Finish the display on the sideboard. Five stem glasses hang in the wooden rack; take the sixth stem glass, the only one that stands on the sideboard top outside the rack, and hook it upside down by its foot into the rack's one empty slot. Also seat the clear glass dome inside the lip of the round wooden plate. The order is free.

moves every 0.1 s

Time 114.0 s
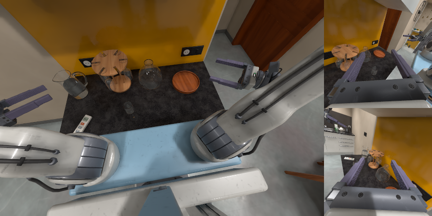C563 R550590340410508542541485590080e584517299 L408580306568516571572468438080e406510258

hold
R497503503
R493508509498499499500
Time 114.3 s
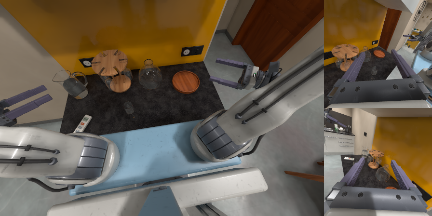C563 R550590340410508542541485590080e584517299 L408580306568516571572468438080e406510258

R485516519497497498500
R478525530495496498500
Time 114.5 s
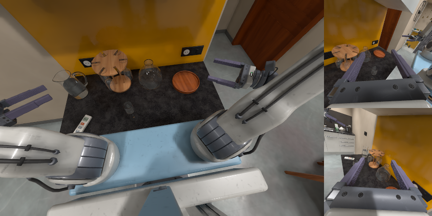C563 R548592342409509541539486591080e584518301 L408580306568516571572468438080e406510258

R472533538494496498500
R468538543492496498500
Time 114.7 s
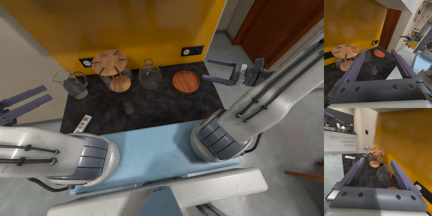C563 R544597348408511538537489592080e583521308 L408580306568516571572468438080e406510258

R466540546492497499500
R466542547492499500500
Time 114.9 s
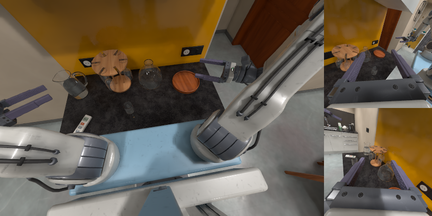C563 R538604356407514535534493594080e581525316 L408580306568516571572468438080e406510258

R466543547493500500500
R466544546493501500500
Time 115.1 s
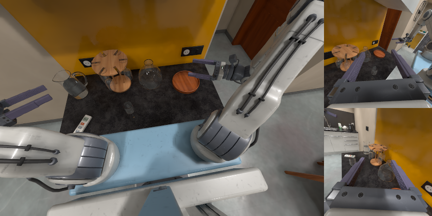C563 R532611363407515534534497594080e579531324 L408580306568516571572468438080e406510258

R465544545493502499500
R465545545493503499500
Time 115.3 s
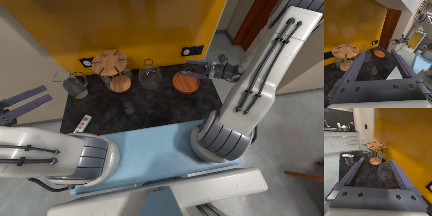C563 R527618371407516533534501594080e575537332 L408580306568516571572468438080e406510258

R465545544493504498500
R464545544493505497500
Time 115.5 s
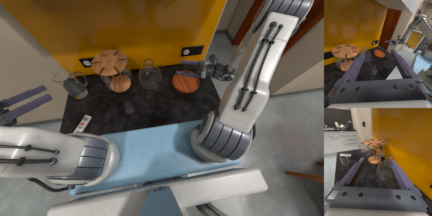C563 R522624376408518534535503594080e571543338 L408580306568516571572468438080e406510258

R463544544494506496500
R462543544494506495500
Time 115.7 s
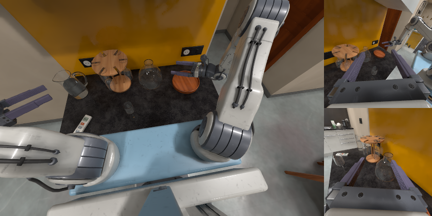C563 R516631384409521535537507593080e566549343 L408580306568516571572468438080e406510258

R460542544495506493500
R458539545495507490500
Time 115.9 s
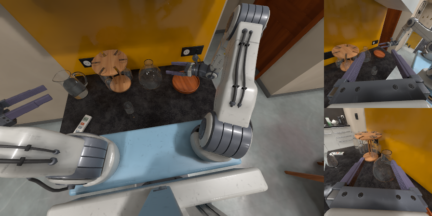C563 R508640393411526537541509591080e559554347 L408580306568516571572468438080e406510258

R455534545495508488500
R453528546495509486500
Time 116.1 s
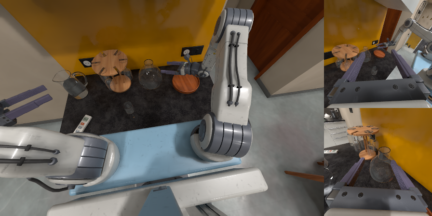C563 R501646400414532540545509589080e552557350 L408580306568516571572468438080e406510258

R451519545496510484500
R451509542497511483500
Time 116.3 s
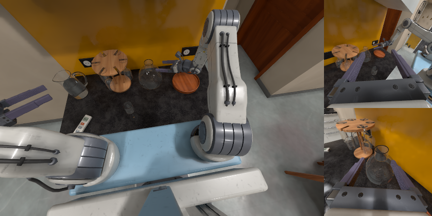C563 R495650406418538542548508587080e543557351 L408580306568516571572468438080e406510258

R456501534497510484500
R466495525498508487500
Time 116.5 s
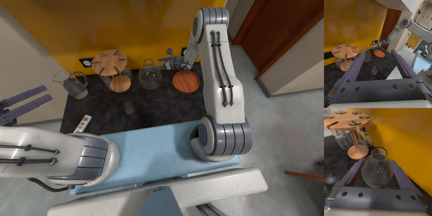C563 R484651414426549546555504584080e534555350 L408580306568516571572468438080e406510258

R478494515499506491500
hold
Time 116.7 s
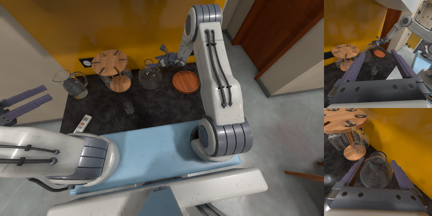C563 R480651417431554549558501581080e529553349 L408580306568516571572468438080e406510258

hold
hold
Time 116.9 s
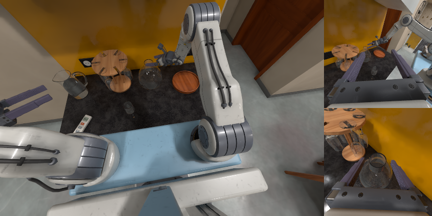C563 R479650417433555550559500581080e528552348 L408580306568516571572468438080e406510258

hold
R496505502
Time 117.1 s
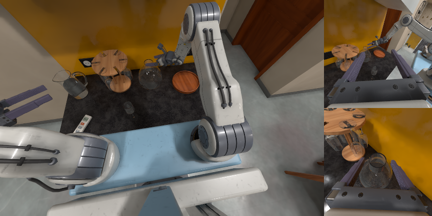C563 R479650417433555550559500580080e528552348 L408580306568516571572468438080e406510258

R493512505
R487521509499500500500
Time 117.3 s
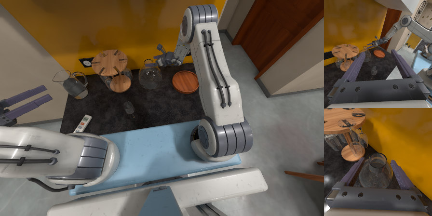C563 R477652418433555550559500581080e527554349 L408580306568516571572468438080e406510258

R484526512
R483527513
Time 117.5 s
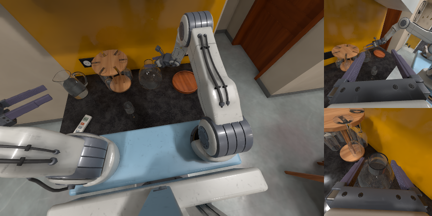C563 R475657420433555549559501581080e526558350 L408580306568516571572468438080e406510258

R483526512
R486522510
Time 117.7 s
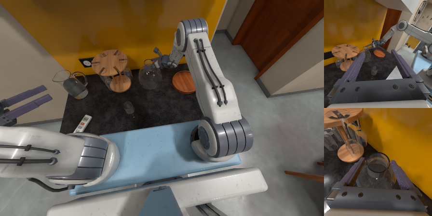C563 R472661422433555549559501581080e524564351 L408580306568516571572468438080e406510258

R489517508
R493510505
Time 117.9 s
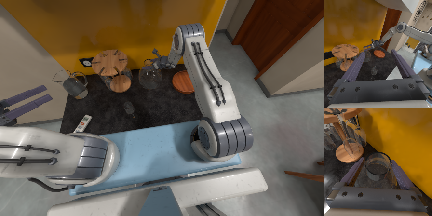C563 R470664424433555549559501581080e523568351 L408580306568516571572468438080e406510258

hold
hold
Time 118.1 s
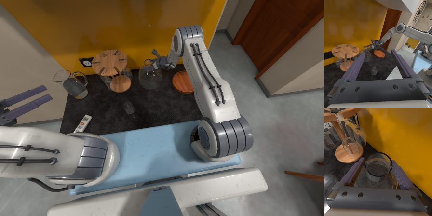C563 R469664424433555549559501581080e522569351 L408580306568516571572468438080e406510258

R500500500500500499460
R500500500500500499460
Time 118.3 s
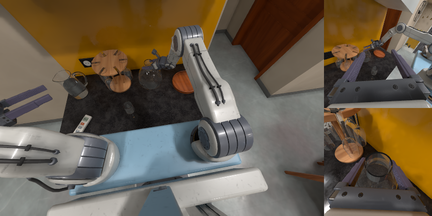C563 R470665424433556549559500580067e522569351 L408580306568516571572468438080e406510258

R500500500500500500460
R500500500500500500490
R500499500500499500490
R500494500500499500490
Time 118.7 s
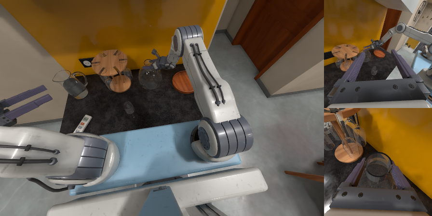C563 R470665424433556549559500580067e522569351 L408580306568516571572468438080e406510258

R500488500
R500478500
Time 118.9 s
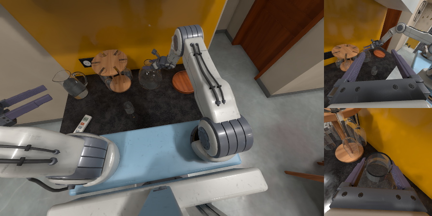C563 R470664424433556548559500581067e522568351 L408580306568516571572468438080e406510258

R500470501
R500470500
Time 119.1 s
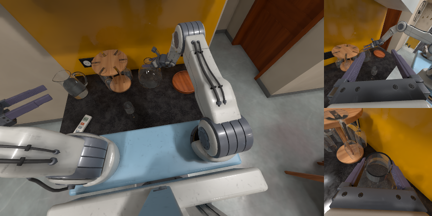C563 R470660424433556549559500581067e522565350 L408580306568516571572468438080e406510258

R500475500
R500484500
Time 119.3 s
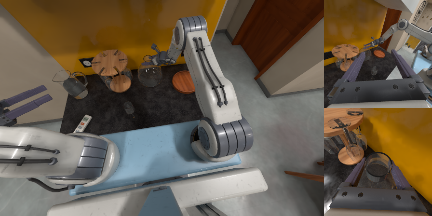C563 R470655424433556549559500581067e522561350 L408580306568516571572468438080e406510258

hold
hold
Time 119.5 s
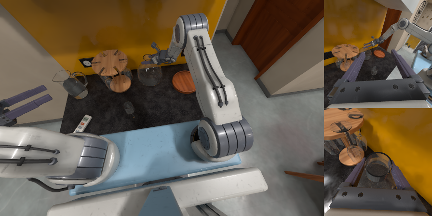C563 R469654424433556549559500581067e522560349 L408580306568516571572468438080e406510258

hold
R509498501500502500500
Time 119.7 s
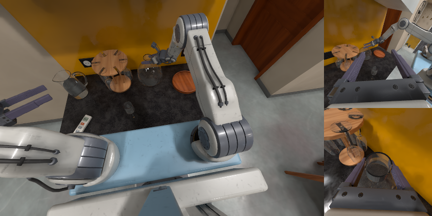C563 R469653424433556549559500581067e522560349 L408580306568516571572468438080e406510258

R518497503500504501500
R534497505499506501500
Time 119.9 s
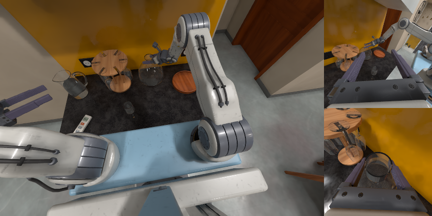C563 R473653425434555550561501579067e524559349 L408580306568516571572468438080e406510258

R547496507498508502500
R560495508498510502500
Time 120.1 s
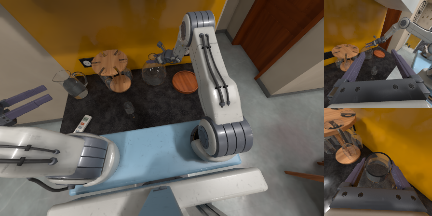C563 R481653426435555553564502576067e527558350 L408580306568516571572468438080e406510258

R568495507498512502500
R572495505498513502500
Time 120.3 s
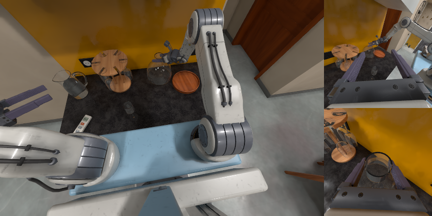C563 R492652427439555556569504572067e533556350 L408580306568516571572468438080e406510258

R573495503498513503500
R573495500498513503500
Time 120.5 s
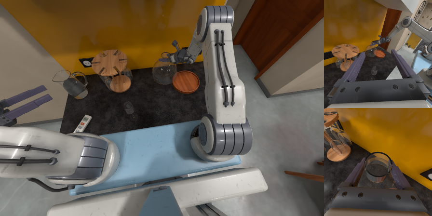C563 R504651428442555560575506566067e539555350 L408580306568516571572468438080e406510258

R573496496498513503500
R572495490498513503500
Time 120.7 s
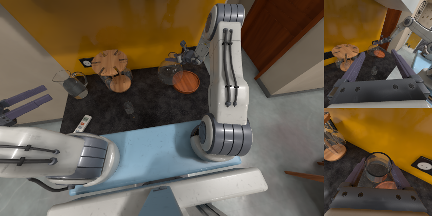C563 R516651427446555564579508560067e546553349 L408580306568516571572468438080e406510258

R571495485498513503500
R569495480498512503500
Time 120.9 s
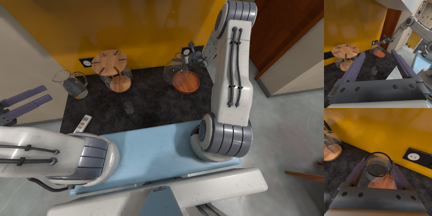C563 R528650425450555567583510554067e552551348 L408580306568516571572468438080e406510258

R565496479498512503500
R554503482498509503500
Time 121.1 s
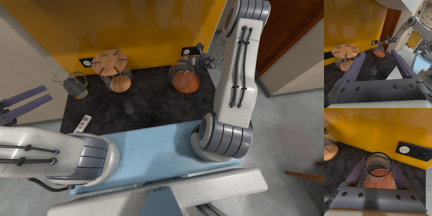C563 R539650421453554570587512548067e559549345 L408580306568516571572468438080e406510258

R541511488499507502500
R525517494499504501500
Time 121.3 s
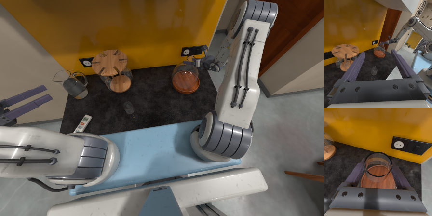C563 R545652419455554571588513545067e564550344 L408580306568516571572468438080e406510258

R515518499
R509513502
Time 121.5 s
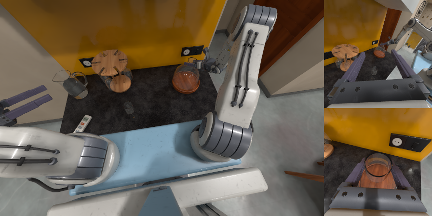C563 R548655419456555571589514544067e566553345 L408580306568516571572468438080e406510258

R509508503500500499500
R509503504
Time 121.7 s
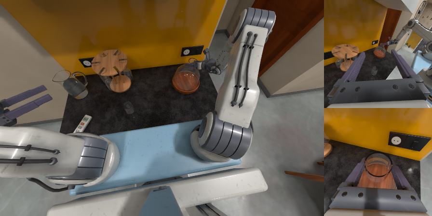C563 R549657420456555571589513544067e566555345 L408580306568516571572468438080e406510258

R508501503501500498500
R504501502502500497500
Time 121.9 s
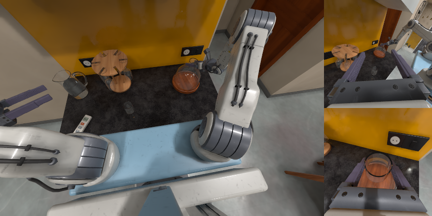C563 R550657420456555571589513544067e567555345 L408580306568516571572468438080e406510258

R500502499503500495500
R496503498503500494500
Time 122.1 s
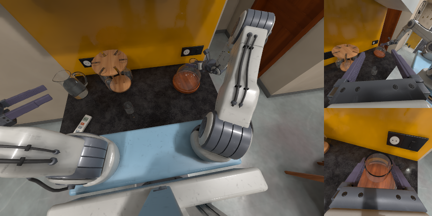C563 R550658420458555572589509544067e567556345 L408580306568516571572468438080e406510258

R493504497503500493500
R491505496503500493500
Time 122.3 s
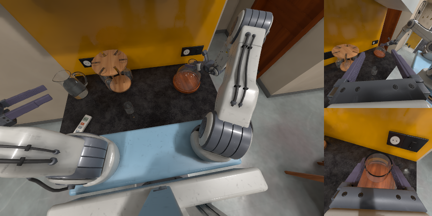C563 R549659420460555573589505544067e566556346 L408580306568516571572468438080e406510258

R491505495503500494500
R493504496
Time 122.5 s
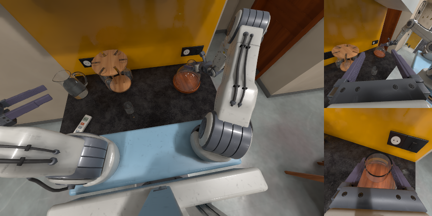C563 R548660419463555575590501544067e564556346 L408580306568516571572468438080e406510258

hold
hold
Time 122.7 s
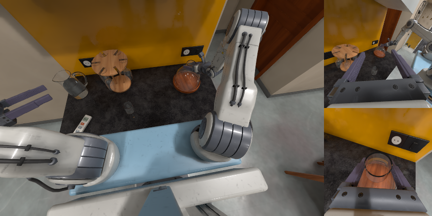C563 R547660419463555574590500545067e563556347 L408580306568516571572468438080e406510258

hold
hold
R500500499501500500513
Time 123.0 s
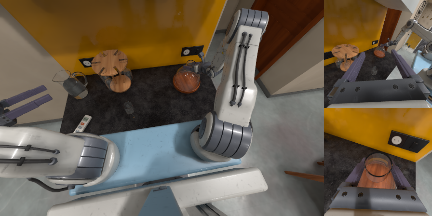C563 R547660419463555574590500545067e563556347 L408580306568516571572468438080e406510258

hold
hold
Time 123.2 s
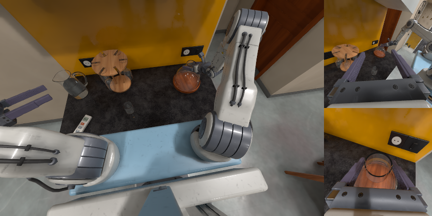C563 R547660419463555575589500545080e563556347 L408580306568516571572468438080e406510258

hold
R502497498
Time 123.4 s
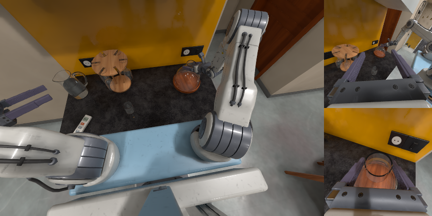C563 R547660419463555575589500545080e563556347 L408580306568516571572468438080e406510258

R504490493
R507479487
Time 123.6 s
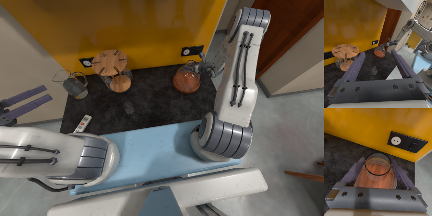C563 R548658418463555575590500544080e564555346 L408580306568516571572468438080e406510258

R509468479
R505459473501497501500
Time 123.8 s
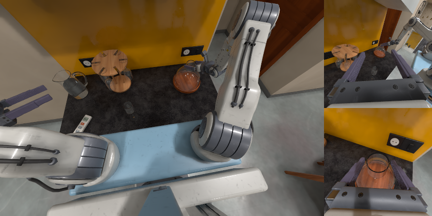C563 R549653414463555575590500545080e565550344 L408580306568516571572468438080e406510258

R496454466503494502500
R481459462505488504495
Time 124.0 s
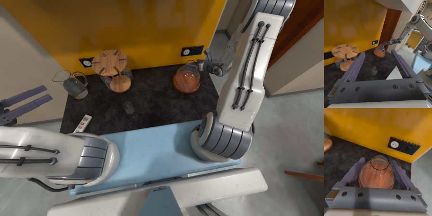C563 R548645409459553575588500548078e566543340 L408580306568516571572468438080e406510258

R466471460507484506500
R454487460507480508500
